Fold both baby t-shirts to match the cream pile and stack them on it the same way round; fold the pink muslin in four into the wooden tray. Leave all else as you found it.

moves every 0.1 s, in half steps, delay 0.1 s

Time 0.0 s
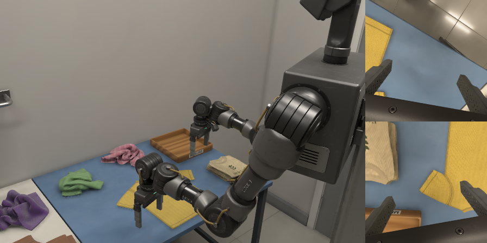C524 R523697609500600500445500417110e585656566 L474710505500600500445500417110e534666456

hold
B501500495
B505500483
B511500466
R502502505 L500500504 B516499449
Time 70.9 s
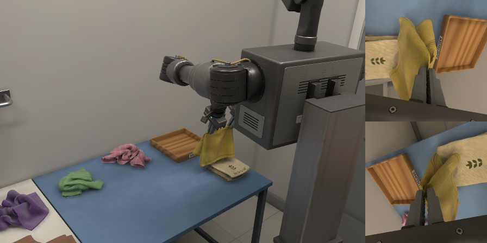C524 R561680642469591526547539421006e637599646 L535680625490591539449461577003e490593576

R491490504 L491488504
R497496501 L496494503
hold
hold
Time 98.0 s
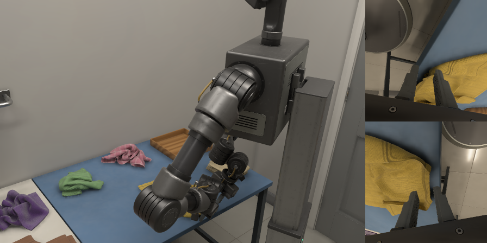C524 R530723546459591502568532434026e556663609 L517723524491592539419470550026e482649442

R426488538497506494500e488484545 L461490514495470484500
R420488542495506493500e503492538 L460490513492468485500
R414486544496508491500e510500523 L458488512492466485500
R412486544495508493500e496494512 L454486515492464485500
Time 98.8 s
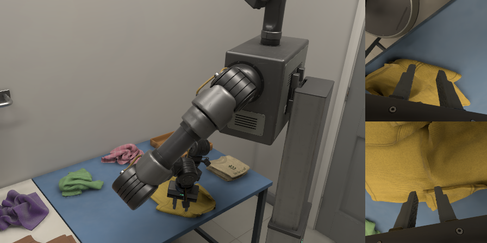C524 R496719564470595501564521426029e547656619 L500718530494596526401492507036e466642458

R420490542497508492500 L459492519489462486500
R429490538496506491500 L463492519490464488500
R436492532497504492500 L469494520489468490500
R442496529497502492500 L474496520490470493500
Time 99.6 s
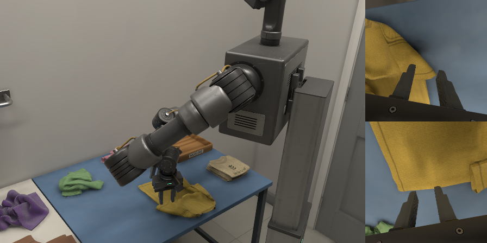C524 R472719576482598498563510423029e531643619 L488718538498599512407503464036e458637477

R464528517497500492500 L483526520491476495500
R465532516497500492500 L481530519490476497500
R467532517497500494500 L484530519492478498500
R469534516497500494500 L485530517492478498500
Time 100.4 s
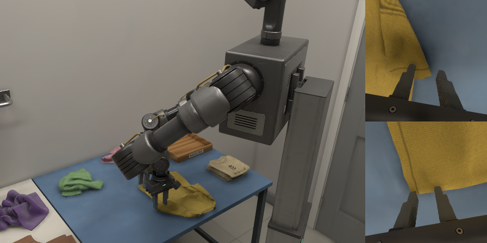C524 R460731582491599494563501423029e519634603 L481729545500600501421501438036e462641489

R494508503499500497500e486486466 L495508504497494501500
R501506503
hold
hold
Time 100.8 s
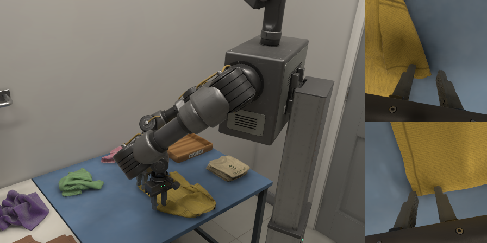C524 R459732582492599493563499423029e517631598 L481730546500600500423500436036e463641491

hold
L500502500
R502502501
R502504501 L502504501
R500506500 L502504501
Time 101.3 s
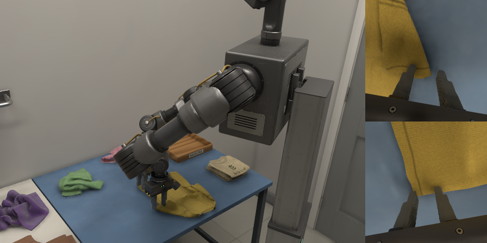C524 R459732583492599493563500423029e517631598 L481731546500600500423500436036e463641491

R499506497 L500506500
R499504497
R499504497500500500497 L500504500
R500504500500500500496 L502504501
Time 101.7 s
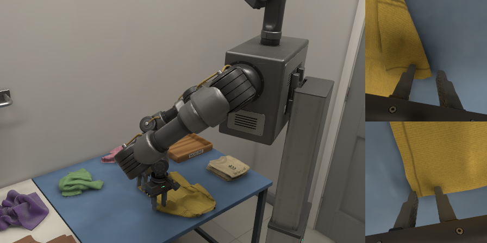C524 R459733582492599493563500423029e517630595 L481732546500600500423500436036e463642491

R500506500500500500509 L502506501
hold
R500506500 L500504500
R500506500 L500504500
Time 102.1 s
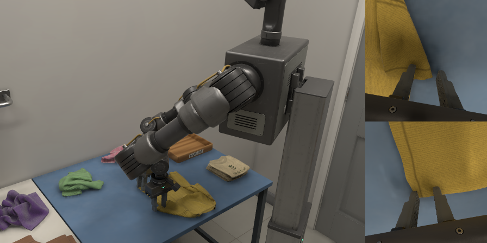C524 R459734582492599493563499423028e516630594 L481732546500600500423500436036e464642491

R500506500 L500506500
R500506500 L500506500
L500506500500500500496
L502504501
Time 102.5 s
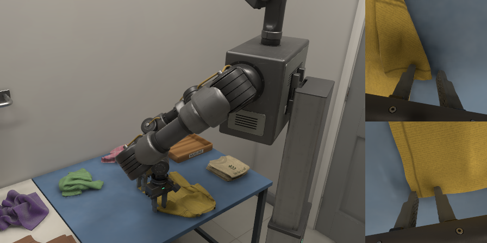C524 R458735582492599493563500423028e517630594 L481734546500600500423500436036e464643491

R502504501 L503504504500500500492
L503502504
R503504499500500500495 L503502504500500500495
R504502497 L503502504
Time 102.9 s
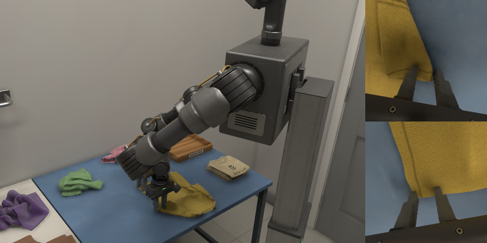C524 R458735582492599493563500423028e516630594 L482734546500600500423500436023e465643491

R505502496499500502490 L503504504500500500496
R505504496 L503504504
R505504498500500500497 L503502504500500500496
R506504497 L504502505
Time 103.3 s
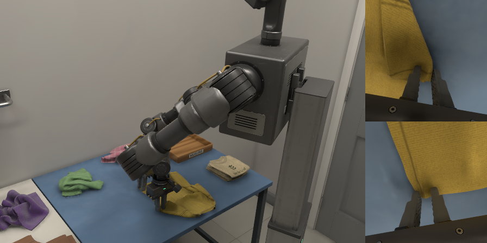C524 R459735582491599493563500423015e517631594 L482734547500600500423500436015e465643492

R506504497498500499496 L503504504500500500497
R505504496 L504504502
R506504497500500500497 L504504502500500500496
R507504495 L504504505
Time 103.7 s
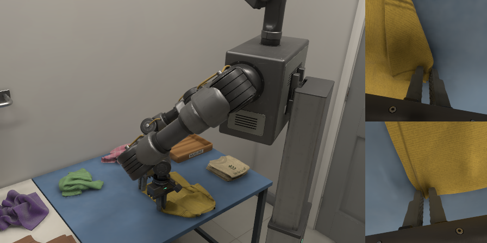C524 R459735581492599493563500423007e517632595 L483734547500600500423500436006e465644492

R506504497501500498495 L504504505500500500495
R506504497 L504504505
hold
L502504501
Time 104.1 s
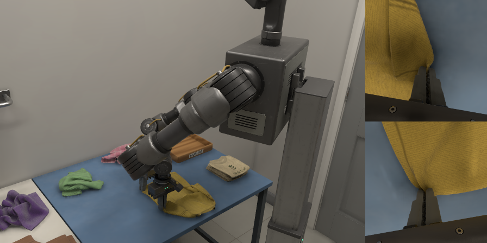C524 R460735580492599494564500423003e518632595 L484734548500600500423500436003e466644493

R503506499
hold
hold
R502504501
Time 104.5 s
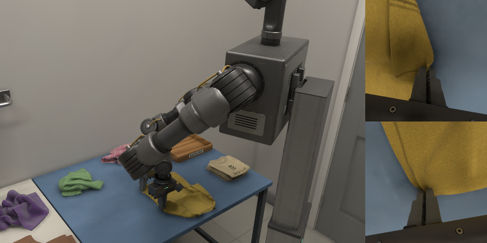C524 R460735580492599494564500423003e517632595 L484734548500600500423500436003e466644493

hold
hold
R502500505498500504500 L502498501
R506494505495500504500 L504492502498500499500
R510490507495500504500 L504484505
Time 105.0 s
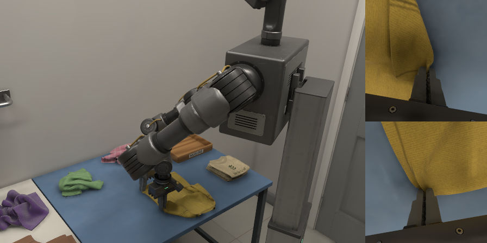C524 R460734580491599493564501423003e519634600 L484734548500600500423500436003e466644493

R512486508494500503500 L505480507
R512484511495500506500 L508476506
R513482509495500506500 L510476507e489484517
R513480509494500508500 L513474509e483476525
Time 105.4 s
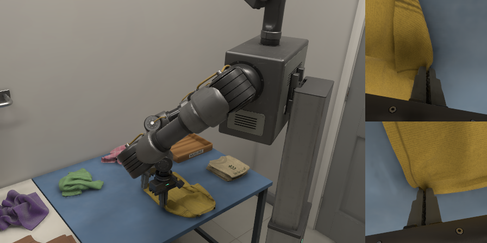C524 R462732582487599490564500423003e525639613 L485730549500600500423500436003e464642495

R513480514491500509500 L515472515e481470533
R518478518490500511500 L521468520e484470539
R522476518489500512500 L526466524e488468545
R524476519489500512500 L532466525e491468552
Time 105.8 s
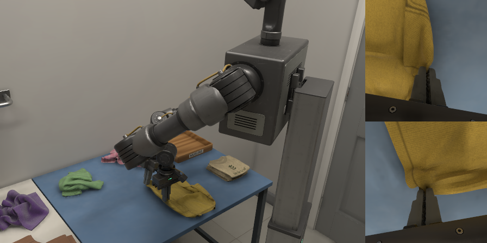C524 R465727584481597484564500423003e533643625 L488724553500600500423500436003e461636503

R524478519488500514500 L534468526e495468554
R524484519488500514500 L534476526e499470554
R524490519488500514500 L532486525e502472553
R522498518488500514500 L529496526e506478550
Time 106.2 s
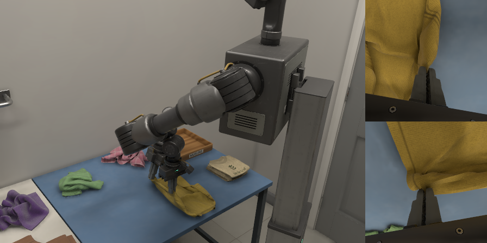C524 R470723588472593477564500423003e544646636 L495718558500600500423500436003e461630514

R520504517488500514500 L529504526e515492541
R520512517488500514500 L529512526
R520516517488500514500 L531516527
R521520515488500514500 L530522525
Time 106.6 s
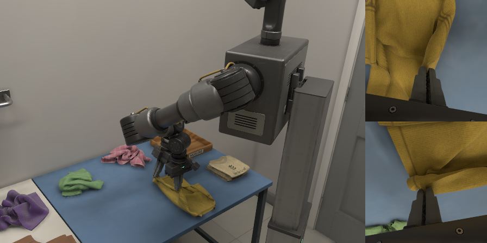C524 R475724592463588469564500423003e555649643 L501720563500600499423500436003e465630521

R519520515489500512500 L530524525
R518518514490500511500 L527524523
R516518513492500512500e533506515 L525522522
R512516511493500510500e528506512 L522520518
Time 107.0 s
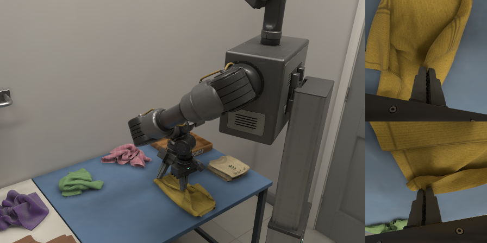C524 R478728595456582463564499423003e564651646 L507724568500600499423500436003e471634526

R513516509494500508500e524506506 L520520517
R510514507495500506500 L519520516
R510514507497500505500 L518520514
R508512506497502505500 L514518512
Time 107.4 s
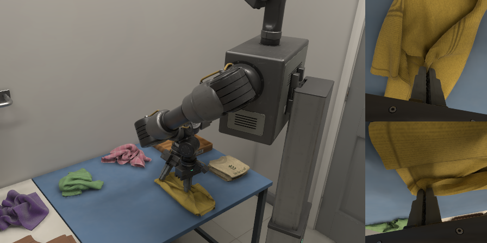C524 R481731597452578460564500423003e568652646 L511728572500600499423500436003e475636529

R506510505 L512514508
R504508505497500501500 L506508505
R504506502
hold
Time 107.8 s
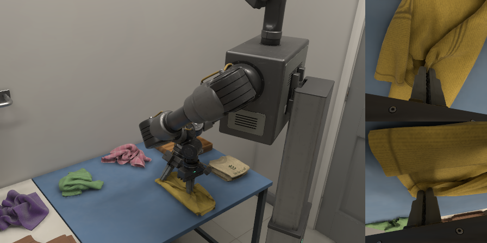C524 R481732598450576458564500423003e569653647 L513731573500600500423500436003e477637530

L500500500
hold
R500500500504500497500 L496494495
R496494495505500496500 L488484489
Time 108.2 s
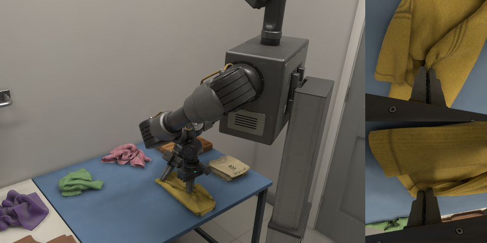C524 R481732598450576458564500423003e569653647 L513731573500600500423500436003e477637530

R488484492505500494500 L478472482
R482474486506500492500 L472464476
R480468487507500490500 L467460472
R479468485507500490500 L464460470
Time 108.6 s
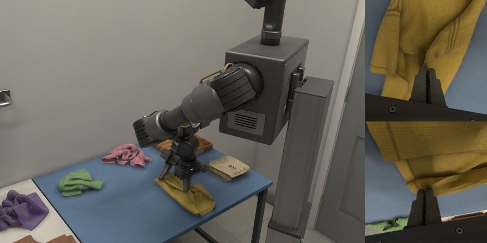C524 R479728596454580462564500423003e565651647 L507724569500600500423500436003e471634525

R479472485509500491500 L464466470
R480480483509500491500 L465476471e462470478
R478490482510500489500 L468488470e464470479
R474498480510500485500 L465498471
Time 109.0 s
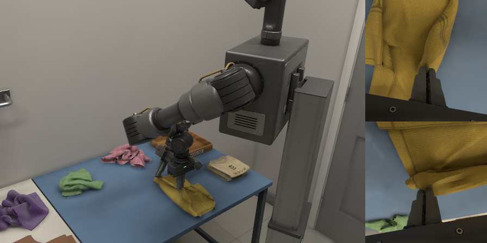C524 R475723592459585467564500423003e557649644 L501719563500600500423500436003e463628520

R469504477513500484500 L462506469
R468510475514500482500 L461512466
R469514473515500483500 L462514465
R468512475515500485500 L465516468
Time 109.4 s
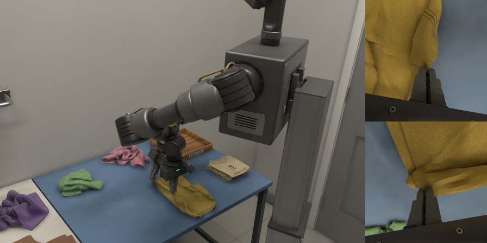C524 R468725588470592475564500423003e543646635 L493720556500600500423500436003e458628512

R475510478512500486500 L471514474
R481506484508500488500 L478510482
hold
R503498504499500502500 L505498503
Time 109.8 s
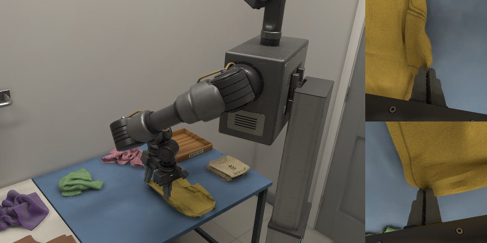C524 R464727584477595480564500423003e533643626 L488723552500600500423500436003e456628507

R516492513496502507500 L518492514
R524488519493500510500 L527486523
R527486523489500512500 L531486527
R527488523488500514500 L532488525e513496536
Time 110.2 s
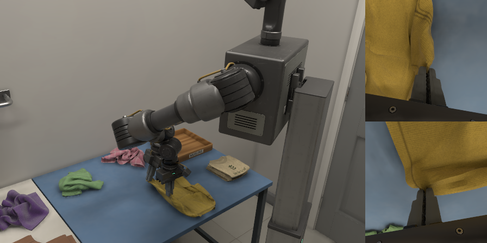C524 R468724587471593476564500423003e541645633 L493720556500600500423500436003e458628512

R526494520489500512500 L530494525
R522500518489500512500 L527502523
R522508518489500512500 L527512521
R524514519489500512500 L527518521
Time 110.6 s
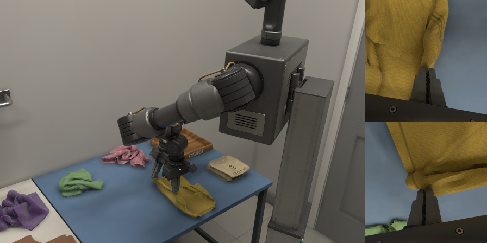C524 R473724591463588470564500423003e552648641 L498721561500600500423500436003e462629518

R524516519489500512500 L527522523
R522518518491500513500 L525526522
R520520517491500513500 L525528522
R519520516491500513500 L522526518e526524511
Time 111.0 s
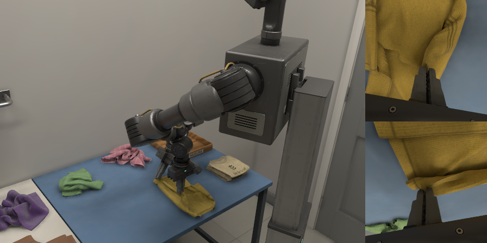C524 R477728595456582464564500423003e562651645 L503726565500600499423500436003e467633522

R517518515492500512500 L519522515
R514516512494500508500 L514518512
R510510507495500504500 L511512510
hold
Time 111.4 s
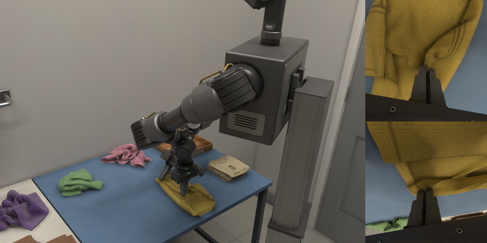C524 R480731597451577460564500423003e568653646 L507730568500600499423500436003e472636524

hold
hold
hold
hold
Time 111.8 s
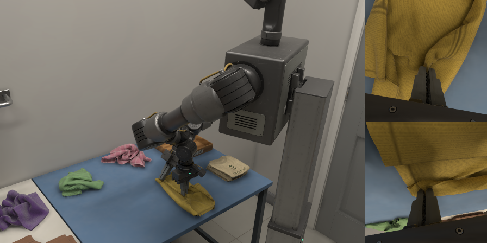C524 R480731597451577460564500423003e568653646 L507730568500600500423500436003e472636524

R499496497496500503500e502496505
R496492495494500508500
R494490495492500512500 L500498500
R493488492489500512532 L502498501502500501521
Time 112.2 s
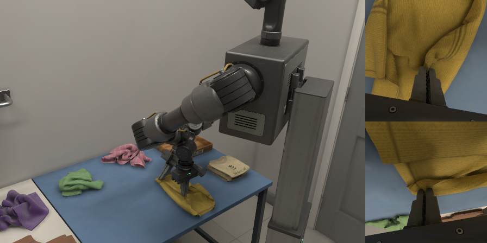C524 R480730597448574457564500423003e569653647 L507730568500600500423500436003e472636524

R492488494490500511500
R495488497494500508500 L502498501
R500490500 L504496505
R505492503 L507496508
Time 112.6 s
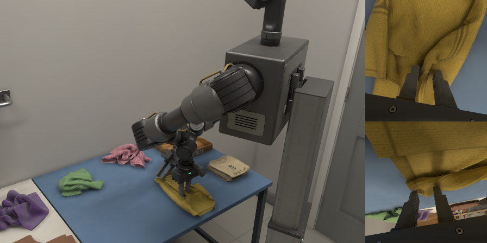C524 R478728596444568454564500423035e571653647 L507729568500600500423500436024e472636525

R510494507501500498500 L512496511
R512494511 L517494511
R512494511502500496500 L515492510
R514492512503502495500 L510490507
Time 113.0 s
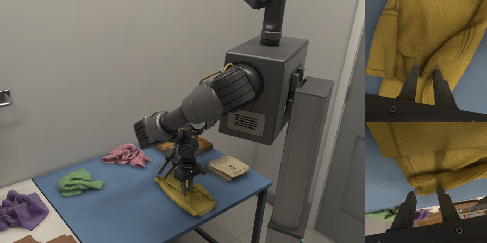C524 R481726598445570454564500423035e573652649 L510728571500600500423500436024e474636527

R516486513502504492500 L505482503
R518482514502508488500 L503474499
R519478516498514481500 L502468496
R520474517497520476500 L501464494
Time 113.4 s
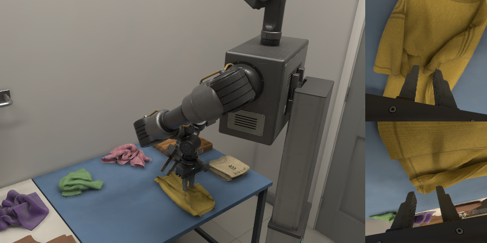C524 R484723601448574458559495419035e575650652 L511724571500600501423500436024e473634528

R520476517499524472500 L502466492e486476506
R518480514499524472500 L500472491e485474508
R516486513498524474500 L499480488e486476506
R515492510499522477500 L498488483e485484499
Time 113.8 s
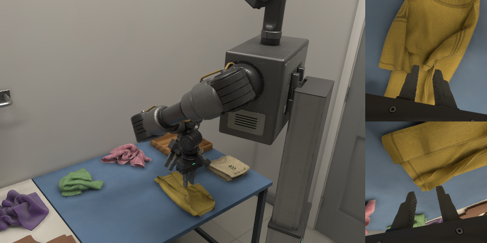C524 R488719604456583464543484411035e574648655 L511718569500600501423500436024e470630529

R515494510498524479500 L493492478501502498500e481488488
R516494508498526479500 L490492472
R516494508499528477500 L483492467503504499500
R514494507500528478500 L482494461503504499500
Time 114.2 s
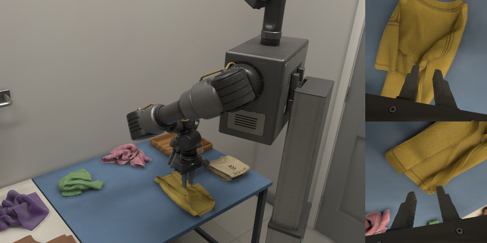C524 R491718606464588470523478405035e572647655 L509716564500600501422501438024e465628525

R514494507500528478500 L477494457504506500500
R514496507500530478500 L474494455
R515496506500530478500 L473494452504506500500
R515496506502530479500 L472496450504506500500
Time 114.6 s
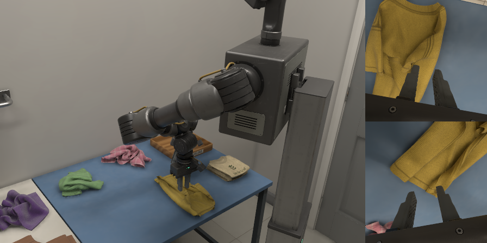C524 R494717607472593477500476403035e568647653 L504715555500600504420503440024e459627515

R517496506501532480500 L469496446504506500500
R515496506503532481500e474494493 L468496448504506500500e469486434
R515498506503530481500e471486499 L467496447504506500500e470486431
R513498505504528484500e465480502 L468496448504506500500e478494421
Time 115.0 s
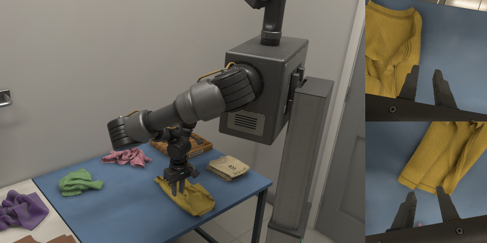C524 R497716609480597484476479405035e563646652 L498714544500600508417505444024e453625501

R512498504504528484500e466478505 L470498449504506500500e484500418
R512498502505526487500e466478505 L471498451504506500500
R512498504505526487500e468476506 L472498454503506499500
R512498504504524488500e470476505 L473498457503506499500
